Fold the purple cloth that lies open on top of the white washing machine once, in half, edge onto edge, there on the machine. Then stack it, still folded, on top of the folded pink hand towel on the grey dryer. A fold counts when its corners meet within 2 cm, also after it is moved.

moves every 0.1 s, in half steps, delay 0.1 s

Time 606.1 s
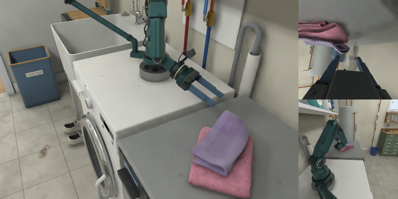C536 R555619418574535443559507581055

R494460456498528523500
R494462447502534521500
R495466440504538518500
R496472437505540515500
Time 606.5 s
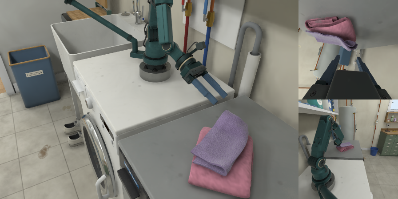C536 R554612409557545431570517569055

R496480437507540510500
R494488438510542506500
R494494438511542504500
R495498440513542503500
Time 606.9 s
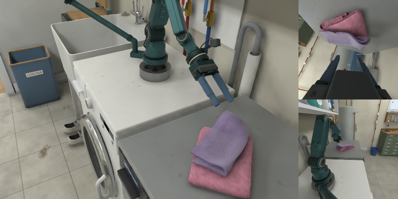C536 R553609400539550423582519554055

R494504443513542500500
R496508446513542496500
R495512449513542494500
R496514455512540492500
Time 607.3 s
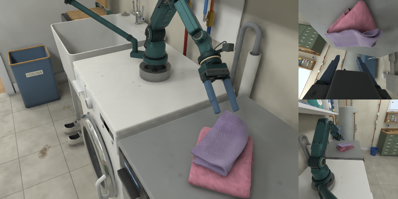C536 R553610389517558420594515530055

R495516458511540490500
R497518462512540488500
R498520465511538486500
R498520470509534487500
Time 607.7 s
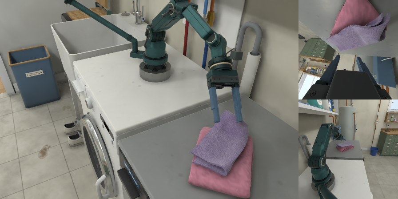C536 R552612383503562422599509511055

R497516477507528488500
R499512485505520491500
R500506491
hold
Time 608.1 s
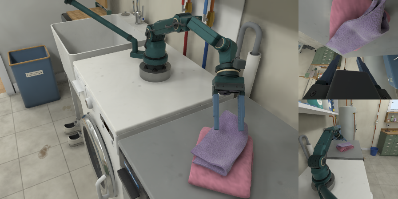C536 R552615378494567426600501493055

hold
hold
R499494507497500495500
R498488519496498488495
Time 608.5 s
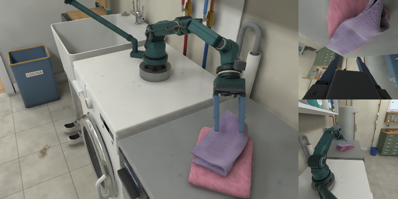C536 R552616378493567426600500491055

R496480533495496480500
R494478543494494474488
R493478553494494465500
R493482559493496459496
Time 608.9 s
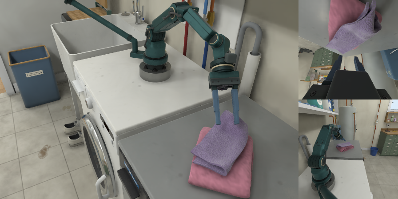C536 R551612383503564424599488494038

R492488562494496456500
R494494561496496455500
R495498558498498454500
R497502557502498454500
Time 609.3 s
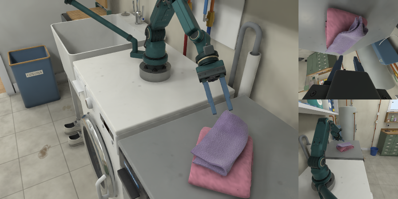C536 R550610393521558421593463497034

R500508554504500454500
R501512551507500454500
R502516546507500454500
R503516543508500454500
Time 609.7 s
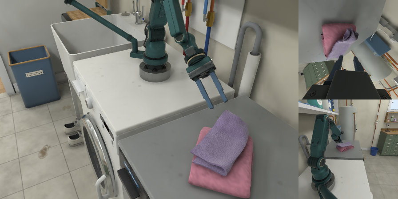C536 R550611402536552422579439496034

R504518536511502454500
R504520531512502456500
R506520526512502456500
R504522522512502456500
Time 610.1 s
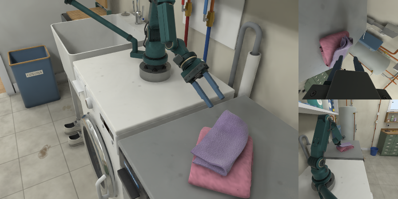C536 R550614408549545425560420492034

R506522517514502455500
R505524511514502455500
R507524505514502455500
R507524501514502455500
